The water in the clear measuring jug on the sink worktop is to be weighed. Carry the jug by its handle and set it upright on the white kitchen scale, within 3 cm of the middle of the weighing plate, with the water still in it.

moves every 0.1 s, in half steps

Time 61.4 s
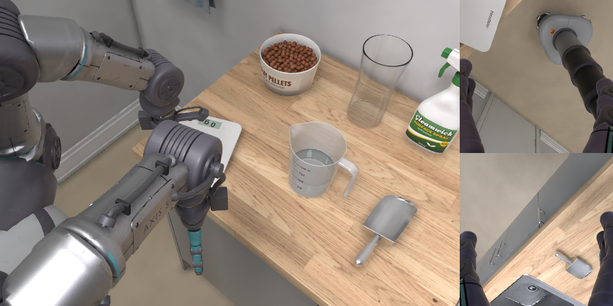C554 R485626310500600500493500600083t500450596i508549597m492549597e459572262 L470642356500600500507500400083t500550596i508451597m492451597e438564328

hold
hold
Le509506483
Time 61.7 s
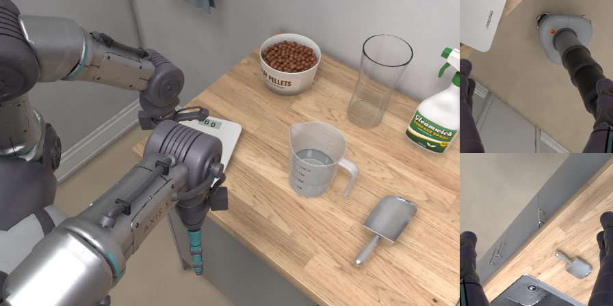C554 R485626310500600500493500600083t500450596i508549597m492549597e459572262 L470642356500600500507500400083t500550596i508451597m492451597e438564328

L502500500t500499500i500502500m500502500e514510473
L514502501504500494500t500495500i500505500m500505500e513508483
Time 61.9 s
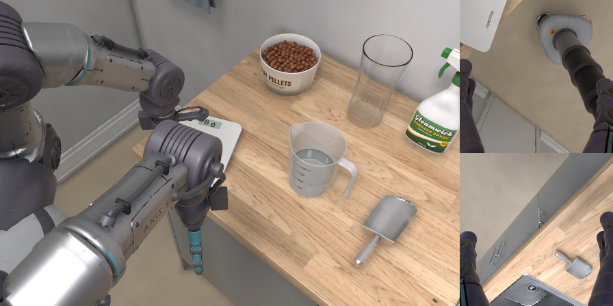C554 R485626310500600500493500600083t500450596i508549597m492549597e459572262 L470642356500600500507500400083t500550596i508451597m492451597e439565326

L531504506507502485500t500492500i500508500m500508500e510504499
L557506511512502471500t500490500i500509500m500509500
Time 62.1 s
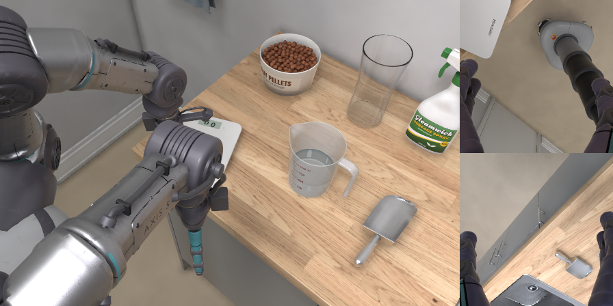C554 R485626310500600500493500600083t500450596i508549597m492549597e459571262 L474643356505600502506502400078t500545596i508456597m492456597e440565325

L581508514515502461500t500490500i500510500m500510500
L599506514518500452500t500492500i500509500m500509500
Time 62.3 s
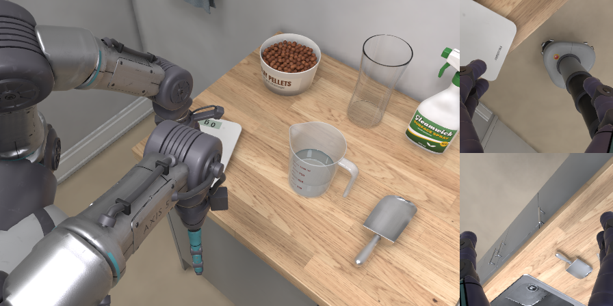C554 R485626310500600500493500600083t500450596i508549597m492549597e459572262 L482644358519598507506506400066t500539596i508462597m492462597e442565328

L609504511520498448500t500494500i500504500m500504500
L613498509522498448500t500498500i500500499m500500499
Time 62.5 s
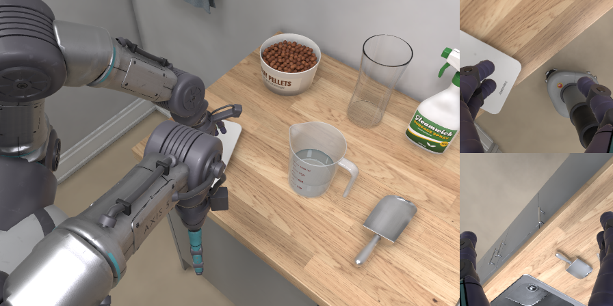C554 R485626310500600500493500600083t500450596i508549597m492549597e459572262 L494644359537592514508512401057t500535596i508466597m492466597e445566332

L613494507522496448500t500495501i500508500m500508500
L609488503522494450500t500504500i500501500m500501500
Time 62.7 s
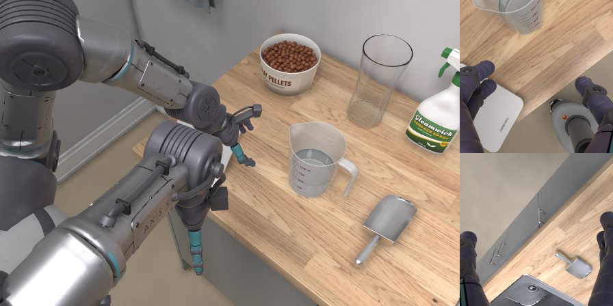C554 R485626310500600500493500600083t500450596i508549597m492549597e459572262 L506644360553582522512518402055t500533597i508467597m492467597e449567337

L606484498522492452500t500501499i500501500m500501500
L600480492522490452500t500498499i500502500m500502500
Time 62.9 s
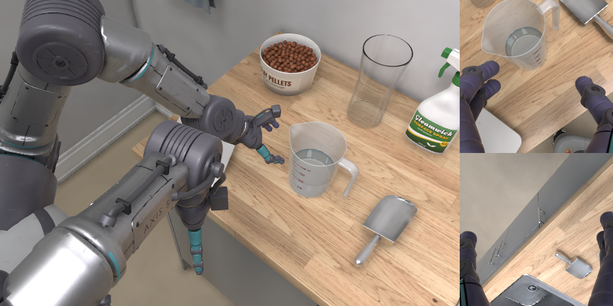C554 R485626310500600500493500600083t500450596i508549597m492549597e459572262 L518642360565570529519523404055t500535597i508469597m492469597e454570341

L593478489522488454500t500481498i500514499m500514499
L587474483525488458500t500498500i500499500m500499500
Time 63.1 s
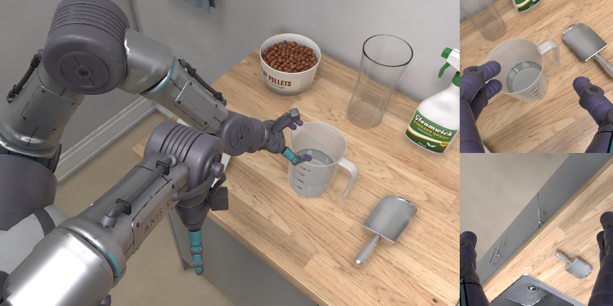C554 R485626310500600500493500600083t500450596i508549597m492549597e459572262 L528639359574555537527526407045t500529596i508473597m492473597e459574340

L578468478525486462500i500496500m500496500e544544454
L568464472523484464500t500508500e537544455
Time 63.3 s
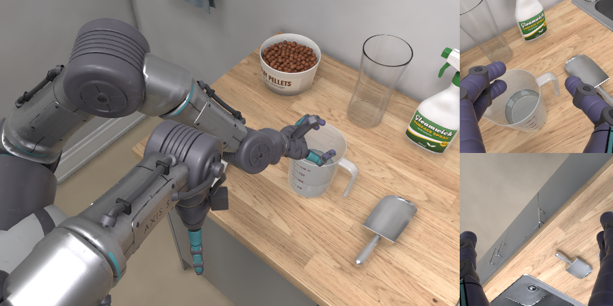C554 R485626310500600500493500600083t500450596i508549597m492549597e459571262 L537636356579540546536530412046t500529596i508472597m492472597e464579335

L558462471523482464500e531544465
L542466475522480468500e528542478
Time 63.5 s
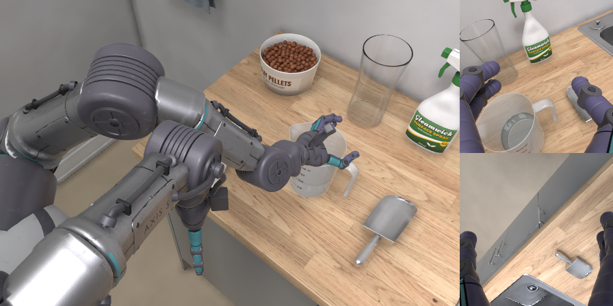C554 R485626310500600500493500600083t500450596i508549597m492549597e459571262 L543632354580526554545532417051t500532596i508469597m492469597e467584331

L528470480516478475500e523538488
L517478487511482483500e518528495
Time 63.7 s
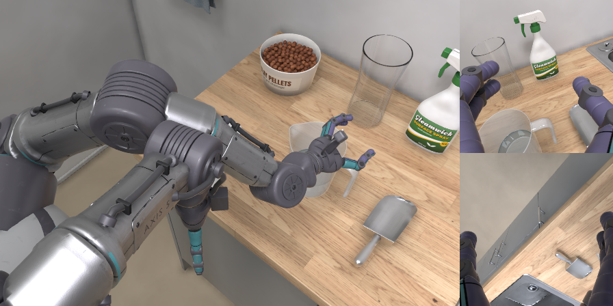C554 R485626310500600500493500600083t500450596i508549597m492549597e459572262 L547628351578515561555532423052t500532596i508469597m492469597e470588330

L507486493507486489500e512520499
L502494498504492494500
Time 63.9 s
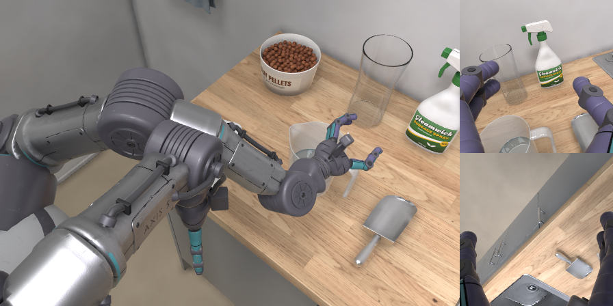C554 R485626310500600500493500600083t500450596i508549597m492549597e459571262 L548627350575510566560531427052t500532596i508469597m492469597e471590330

hold
hold
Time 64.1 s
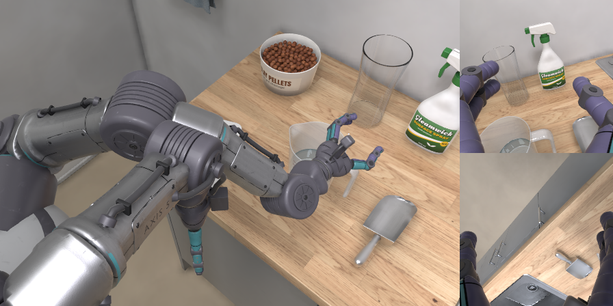C554 R485626310500600500493500600083t500450596i508549597m492549597e459572262 L548627351574509567562531428052t500532596i508469597m492469597e471590330

hold
R498504500 L498504500
R498512500e500514500 L498512500e500512500
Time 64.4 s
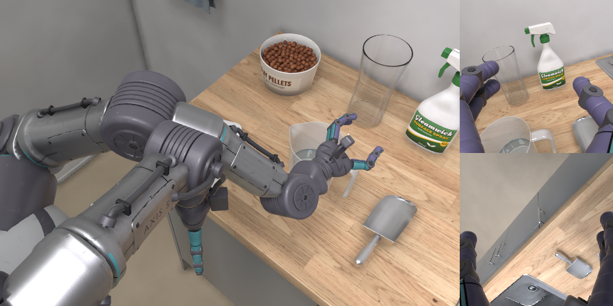C554 R485626310500600500493500600083t500450596i508549597m492549597e459572262 L548627351574509567562531428052t500532596i508469597m492469597e471590330

R500524500e500526500 L500524500e500526500
R500534500e500536500 L500534500e500536500
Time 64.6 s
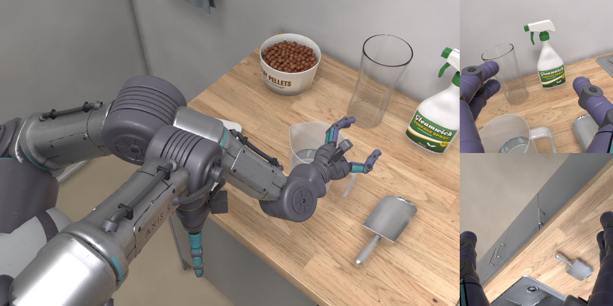C554 R485629310500600500493500600083t500450596i508549597m492549597e459574262 L548630351574509567562531428052t500532596i508469597m492469597e471593330

R500544500e500540500 L500542500e502542500
R500552498e502544500 L500552500e504548500
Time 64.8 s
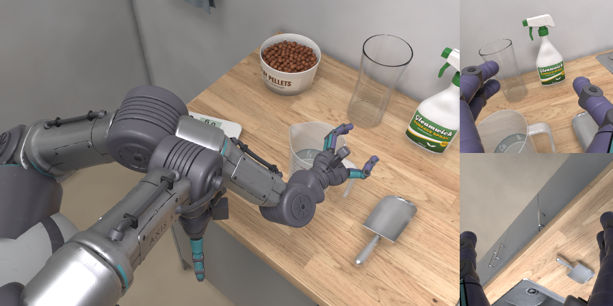C554 R485632310500600500493500600083t500450596i508549597m492549597e459579262 L548633351574509567562531428052t500532596i508469597m492469597e472598330

R500548498e500542500 L500548500e502546500
R498542500e500542500 L498540500e500542500
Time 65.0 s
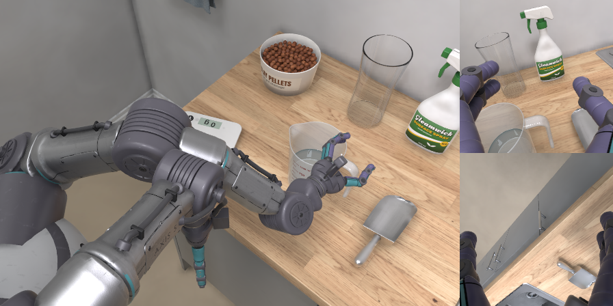C554 R485639310500600500493500600083t500450596i508549597m492549597e459583262 L548640351574509567562531428052t500532596i508469597m492469597e472603329

R498542500e500542500 L498542500e500542500
R500540500e500542500 L500540500e500542500
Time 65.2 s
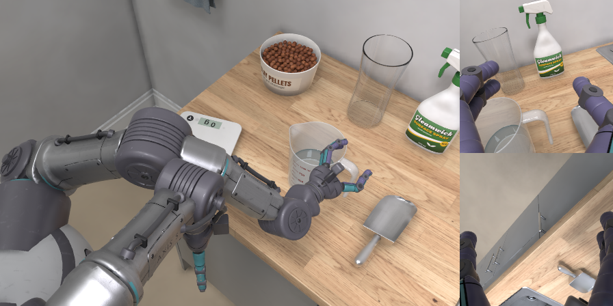C554 R485644310500600500493500600083t500450596i508549597m492549597e459588262 L547644351574509567562531428052t500532596i508469597m492469597e472607330

R500540500e500542500 L500540500e500542500
R500542500e500542500 L500542500e500542500
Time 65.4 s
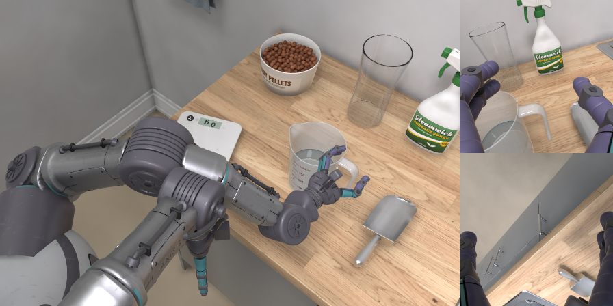C554 R485648310500600500493500600083t500450596i508549597m492549597e459592262 L548649351574509567562531428052t500532596i508469597m492469597e472612329

R498540500e500542500 L498540500e500542500
R498542500e500542500 L500540500e500542500
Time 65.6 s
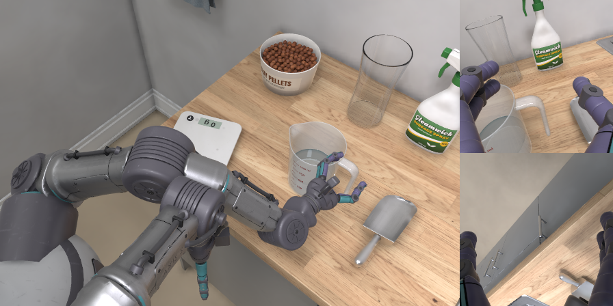C554 R485653310500600500493500600083t500450596i508549597m492549597e459597262 L548653351574509567562531428052t500532596i508469597m492469597e472616329

R500542500e500542500 L500542500e500542500
R500540500e500542500 L500540500e500542500
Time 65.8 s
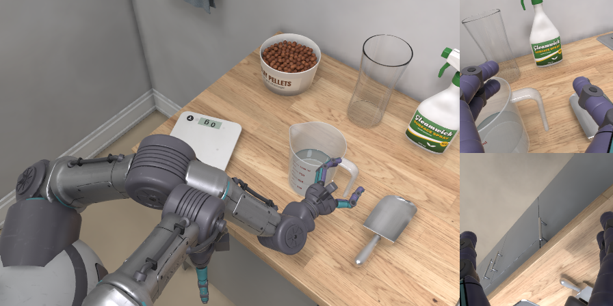C554 R485657310500600500493500600083t500450596i508549597m492549597e459601262 L548658351574509567562531428052t500532596i508469597m492469597e472621329

R500540500e500542500 L498540498e500540500
R500540500e500542500 L498540498e500540500
